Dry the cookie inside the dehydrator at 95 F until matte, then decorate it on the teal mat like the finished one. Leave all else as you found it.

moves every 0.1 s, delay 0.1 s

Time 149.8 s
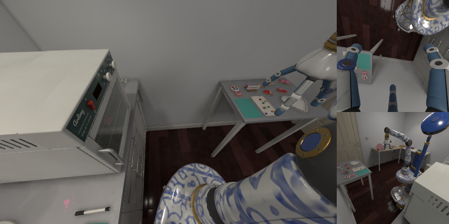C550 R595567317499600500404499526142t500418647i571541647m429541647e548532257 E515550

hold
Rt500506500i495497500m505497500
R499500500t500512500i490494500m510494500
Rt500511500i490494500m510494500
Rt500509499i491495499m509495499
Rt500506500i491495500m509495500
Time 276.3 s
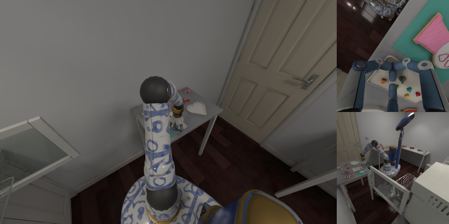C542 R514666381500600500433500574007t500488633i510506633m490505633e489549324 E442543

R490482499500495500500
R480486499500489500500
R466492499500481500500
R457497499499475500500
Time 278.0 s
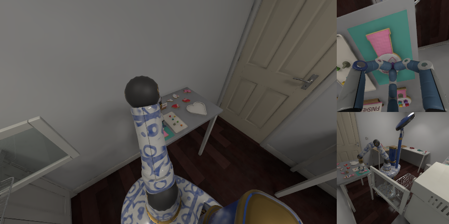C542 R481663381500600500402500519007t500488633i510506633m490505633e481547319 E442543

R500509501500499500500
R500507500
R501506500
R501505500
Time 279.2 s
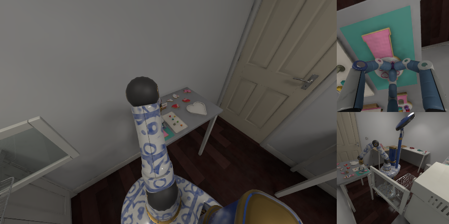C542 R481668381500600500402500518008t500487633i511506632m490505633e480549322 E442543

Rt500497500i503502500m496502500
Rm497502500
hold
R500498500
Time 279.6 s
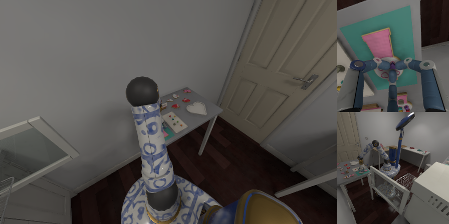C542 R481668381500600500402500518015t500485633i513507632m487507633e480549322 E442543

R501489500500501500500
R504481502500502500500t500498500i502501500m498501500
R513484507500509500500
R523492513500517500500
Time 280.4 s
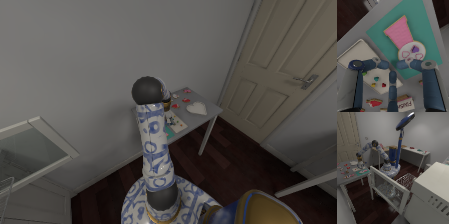C542 R500661391500600500419500559019t500483633i515509633m485509633e485551326 E442543

R533499519501524500500
R527500515501519500500e502511514
R518505510500513500500e500510512
R509509505500507500500
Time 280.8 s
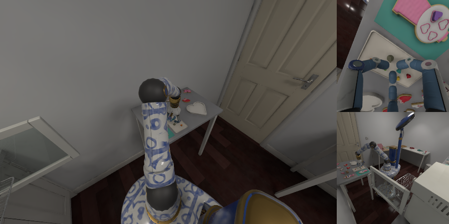C542 R511661397499600500440500580019t500483633i515509633m485509633e486556332 E442543

R504507502
hold
hold
hold
R500500500
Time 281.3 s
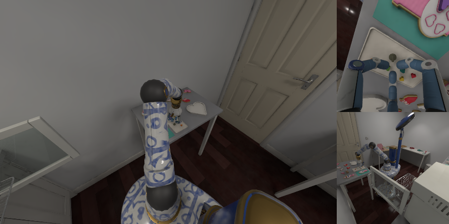C542 R512663398500600500442500581019t500483633i515509633m485509633e487557334 E442543

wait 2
R499506500500498500500
R499512500500497500500
R500512500500497500500
R500509500
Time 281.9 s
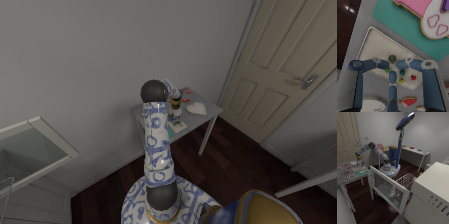C542 R512667398500600500439500579019t500483633i515509633m485509633e487558335 E442543

R500508500
R500507500
R501504500
hold
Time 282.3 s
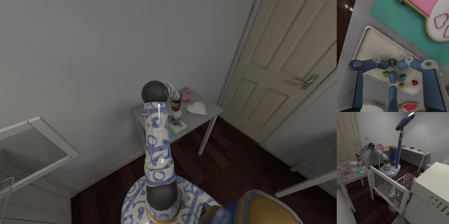C542 R512670398500600500439500579019t500483633i515509633m485509633e487559336 E442543

hold
Rt500503500i497499500m503499500
Rt500505500i496498500m505498500
Rt500505500i496498500
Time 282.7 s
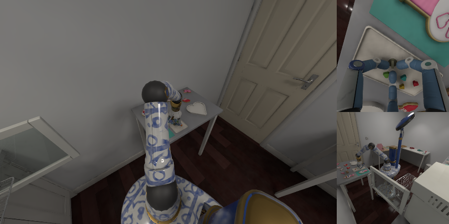C542 R512670398500600500439500579015t500485633i514508633m487508633e487559336 E442543

Rt500505500i496497500m505497500
Rt500504500i496497500m504497500
Rt500504500i496497500m504497500
Rt500500499i499500500m505497500
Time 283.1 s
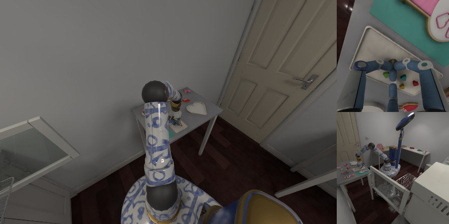C542 R512670398500600500439500579005t500489634i510506634m492505634e487559336 E442543

Rt500502499i497498498m502499498
Rt500503497i495497496m504498496
Ri496498497m501499498
Rt500502498
Ri497497497
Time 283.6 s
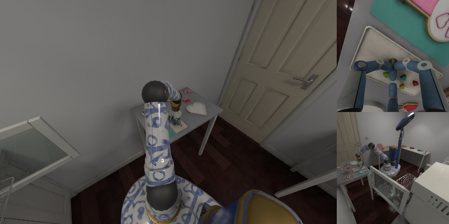C542 R512670398500600500439500579004t500489633i510506633m493504632e487559336 E442543

hold
R500499500
R500495500
R499488499t500503499i498496497m500501500
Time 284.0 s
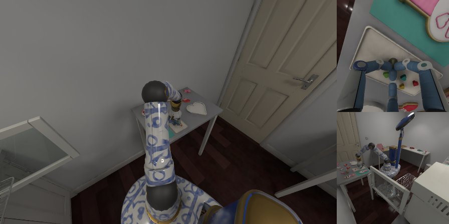C542 R512670398500600500439500579004t500489632i509506633m493504632e487559336 E442543

R499480498500501500500
R497475495500503500500
R488481485500511500500i497496497m501499499
R477491473500518500500
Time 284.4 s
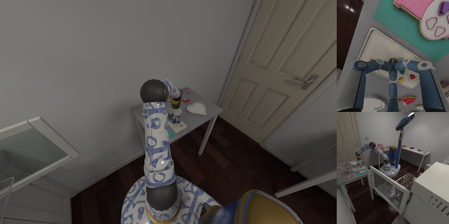C542 R511661396500600501442499581004t500489633i510506633m493504632e486554330 E442543

R469498464499524500500
R467500462499527500500
R470500465499525500500
R476501471499520501500t500503498
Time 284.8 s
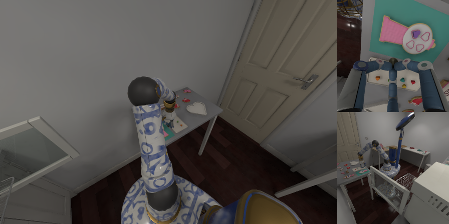C542 R498660382500600501474500596004t500489633i510506633m494504631e479547318 E442543

R484505481499514501500i497495497
R491509489499508500500m501499499
R496507495500504500500
hold
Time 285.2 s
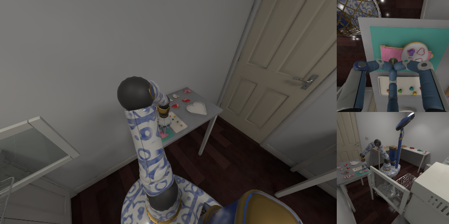C542 R492662374500600500491500600004t500489633i510506633m494504631e477545315 E442543

hold
hold
hold
R501504500
R502509501
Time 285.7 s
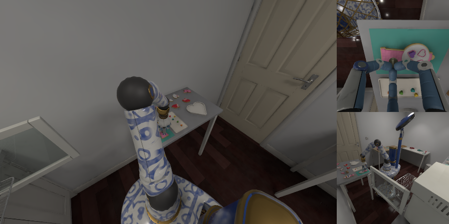C542 R492663374500600500492500600004t500489633i510506633m494504631e477546315 E442543

R503510501
R502507500500501500500
R500505500
R499505500
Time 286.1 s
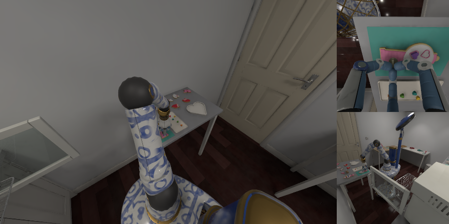C542 R493666374500600500493500600004t500489633i510506633m494504631e477547318 E442543

R500504500
hold
hold
Rt500502499i498497499m501500500
Rt500500501i499500500m500500501
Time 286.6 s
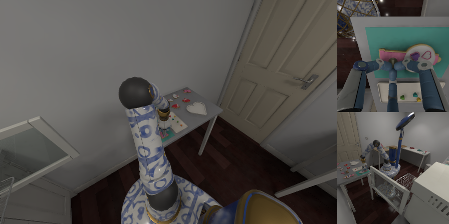C542 R493667374500600500493500600003t500489633i510506633m494503631e477547318 E442543

Rt500499500i501500500m499501500
Rt500498500i502501500m498501500
Rt500497500i503501500m497501500
Rt500496500i503502500m497502500
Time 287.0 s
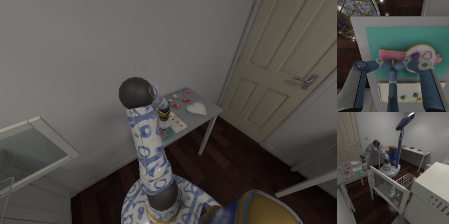C542 R493668374500600500493500600007t500488633i511507633m493504631e477547318 E442543

Ri502501500m496502501
Rm496502501
Rm497502501
hold
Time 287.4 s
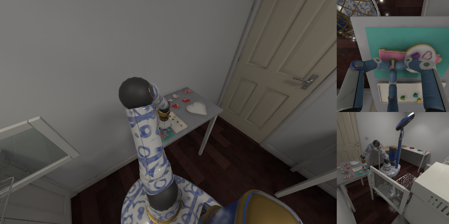C542 R493668374500600500493500600013t500485633i513508633m488507632e477547318 E442543

R501494501t500496500i503502500m495503501
R502483503
R506480514
R514488531
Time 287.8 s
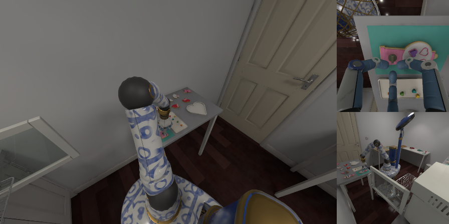C542 R494662377500600501493499600021t500481633i516509633m484509633e477546317 E442543

R521495546
R523498552
R523498551
R522499549
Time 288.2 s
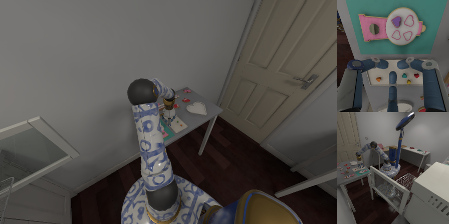C542 R503661397500600499493501600022t500481633i516510633m484510633e480556331 E442543

R518502540e507527529
R512508526
R506509513
hold
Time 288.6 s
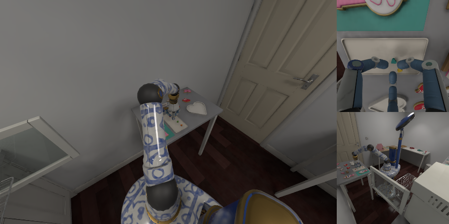C542 R509663409499600499493500600022t500481633i516510633m484510633e482565341 E442543

R500501501
hold
hold
hold
R500506500500498500500
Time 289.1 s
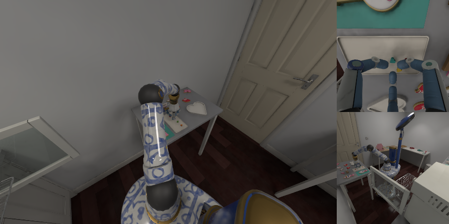C542 R509663409500600500493500600022t500481633i516510633m484510633e482565341 E442543

R500511500500497500500
R500512500500498500500
R500509500500499500500
R500508500500499500500
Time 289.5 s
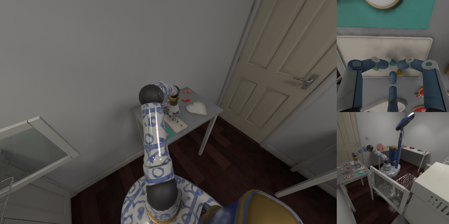C542 R509667409500600500490500600022t500481633i516510633m484510633e483567342 E442543

R500507500
R500504500
hold
R500500500
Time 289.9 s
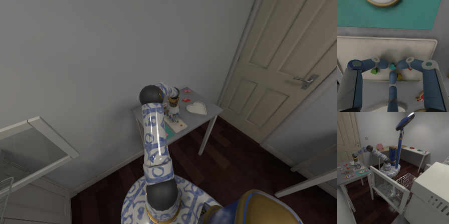C542 R509670409500600500489500599022t500481633i516510633m484510633e483567343 E442543

Rt500506500i495497500m505497500
hold
Rm505497499
Rt500505499i495497499m505497499
Rt500504500i495497500m505497500
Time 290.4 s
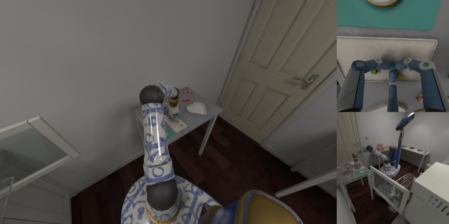C542 R509670409500600500489500599011t500486633i511507633m488507633e483567343 E442543

Rt500505500i495497500
Rt500500499i499499499m501499499
Rt500502497i496497496m504498496
hold
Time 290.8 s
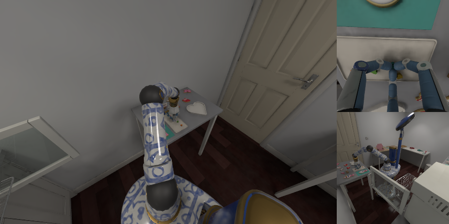C542 R509670409500600500489500599007t500488633i509506634m490505634e483567343 E442543

hold
hold
R500495500
R500488500
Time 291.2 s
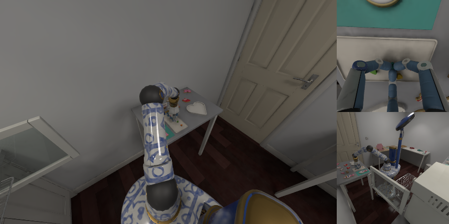C542 R509670409500600500489500599007t500488633i509506633m490505633e483567343 E442543

R500480499
R497476496500501500500
R487481485500505500500
R475490473500509500500
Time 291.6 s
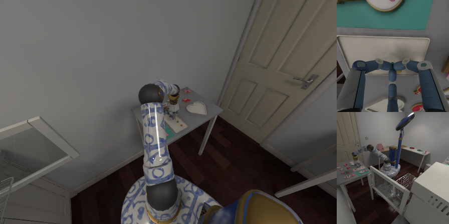C542 R508662408500600500491500600007t500488633i509506633m490505633e481562338 E442543

R467496464500512500500
R466499462499513500500
R467500463499513500500
R471501467499511500500
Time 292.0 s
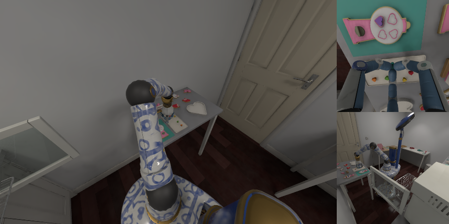C542 R495660393500600501508499600007t500488633i509506633m490505633e474552325 E442543

R479505477499508500500
R488508487499504500500
R495506495499502500500
hold
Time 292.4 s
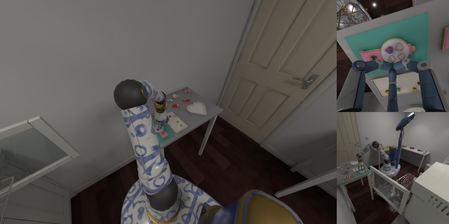C542 R487662385500600500518500598007t500488633i509506633m490505633e471550321 E442543

R500500500
hold
hold
R501505500
R501509500
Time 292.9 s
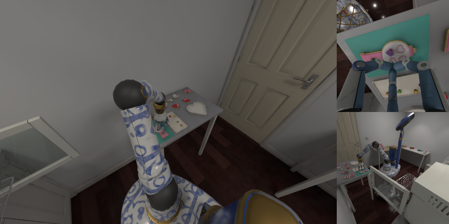C542 R487662385500600500519500598007t500488633i509506633m490505633e471551321 E442543

R501509500
R501507500
R500506500
R500505500
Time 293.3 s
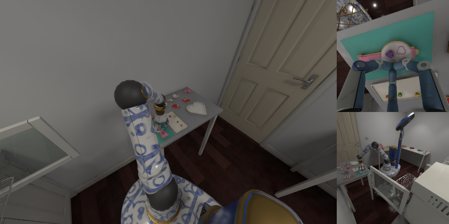C542 R487666385500600500519500598007t500488633i509506633m490505633e471552323 E442543

R500503500
hold
hold
Rt500502499i497499498
Rt500501499i499499499m501500499
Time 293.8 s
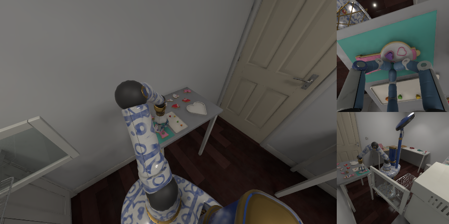C542 R487667385500600500519500598007t500488633i509506633m490505633e471552324 E442543

Rt500499500i501500500m499500500
Rt500498500i501501500m499501500
Rt500497500i502501500m498501500
Rt500497500i504502500m497502500
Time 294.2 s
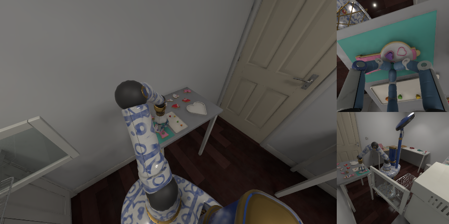C542 R487667385500600500519500598009t500487633i510506633m489506633e471552324 E442543

hold
hold
R500499500
R500491500
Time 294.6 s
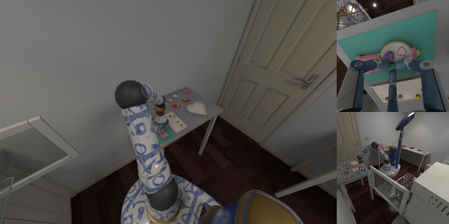C542 R487667385500600500519500598015t500484633i514508633m487507633e471552324 E442543

R502483503500502500500t500498500i502501500m498502500e499495494
R507484514500508500500t500497500i503502500m497502500e498502503
R512490526500514500500t500497500e498511515
R518495536500519500500e499519525
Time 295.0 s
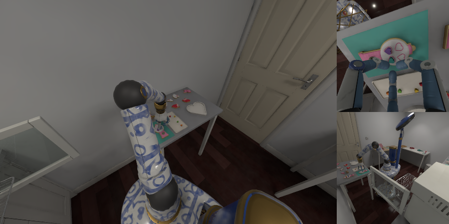C542 R489662389500600500526500596019t500482633i516509633m485509633e470554325 E442543

R520498541500523500500
R521499544500524500500
R521499543501523500500
R518499537501520500500
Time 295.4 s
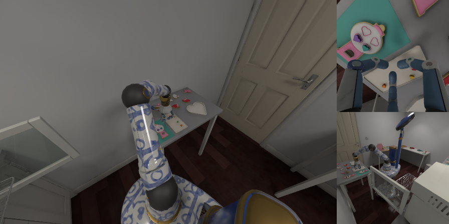C542 R497661406500600499556501583022t500481633i517509633m484509633e472565338 E442543

R515500531501517500500
R510505521501511500500
R506509511501506500500
R502507504
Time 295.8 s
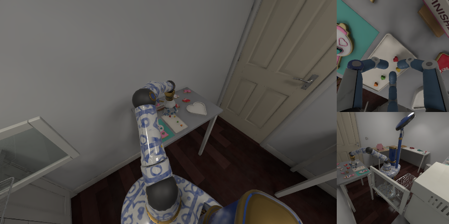C542 R503662417500600499573500569022t500481633i517509633m484509633e475574346 E442543

R500503501501501500500
hold
hold
hold
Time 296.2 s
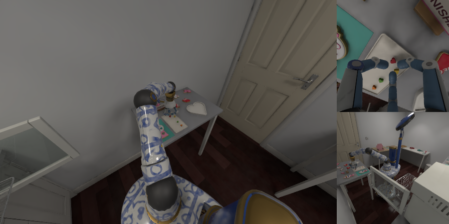C542 R503664418500600500574500568022t500481633i517509633m484509633e475574346 E442543

R501505501
R501511501500501500500
R501512501
R500510501
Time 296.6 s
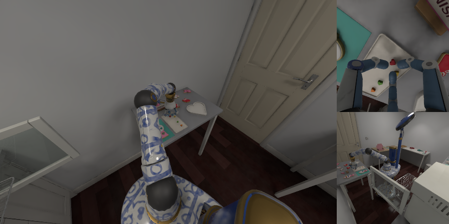C542 R504667418500600500574500567022t500481633i517509633m484509633e475576347 E442543

R500508500
R500507500
R500504500
hold
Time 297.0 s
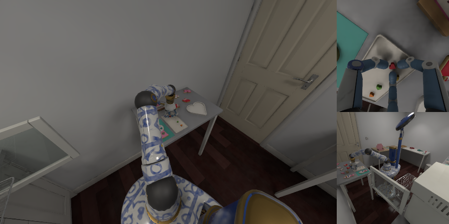C542 R504670418500600500574500567022t500481633i517509633m484509633e475577348 E442543

R500500500
Rt500506500i495497500m505497500
hold
hold
Rt500505500i495497500m505497500
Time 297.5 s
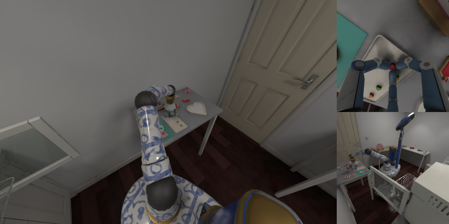C542 R504670418500600500574500567012t500486633i512507633m488507633e475577348 E442543

Rt500504500i495497500m505497500
Rt500504500i495497500m505497500
Rt500500499i499499499m502499499
Rt500503497i496498496m504498496
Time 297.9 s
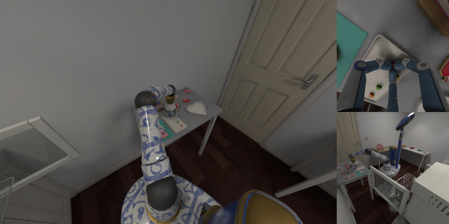C542 R504670418500600500574500567007t500489634i510505634m490505634e475577348 E442543

Ri495498495m505497495
Ri495498496
Rm504497497
Ri496498497m504498497
hold
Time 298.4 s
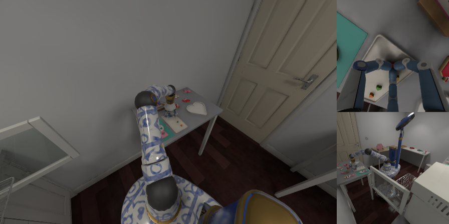C542 R504670418500600500574500567007t500489633i510505633m490506633e475577348 E442543

hold
R500495500
R500488500
R500480499500501500500
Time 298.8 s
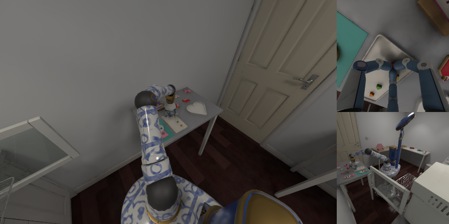C542 R504668418500600500574500567007t500489633i510505633m490506633e475576347 E442543

R499476498500503500500
R494481493500509500500
R489489486500516500500
R483495479500525501500
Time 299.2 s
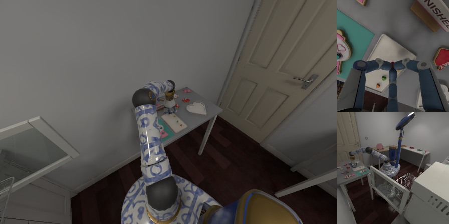C542 R501661415500600500582500557007t500489633i510505633m490506633e473571343 E442543

R479498474499531501500e475488481
R475500469499536500500e471489478
R473501468499539500500t500502499i495498497m504497497e471489475
R474501467499539500500t500503499e473490474
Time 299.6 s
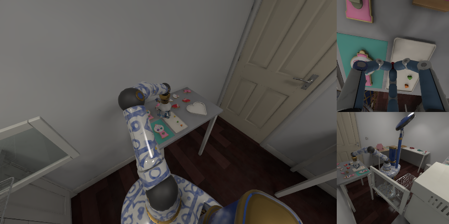C542 R491660403500600500600500509007t500489633i510505633m490506633e462565334 E442543

R475500469499537500500e474491474
R477500472499534500500t500503498e477493476
R480500475499530501500e481496479
R484500480499525501500
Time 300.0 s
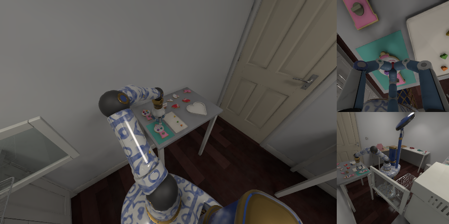C542 R482660391500600500591500460007t500489633i510505633m490506633e452562323 E442543

R488501485499519500500
R492505490500512500500
R495508494500506500500
R498506497499503500500t500502498i495499497
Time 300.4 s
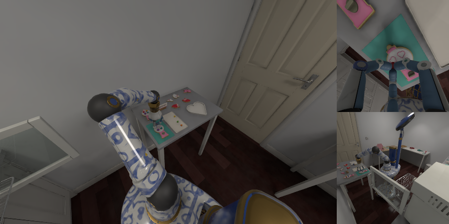C542 R478662386500600501582501442007t500489633i510505633m490506633e448562320 E442543

Rm503497497
Rt500502499
Ri496498497
hold
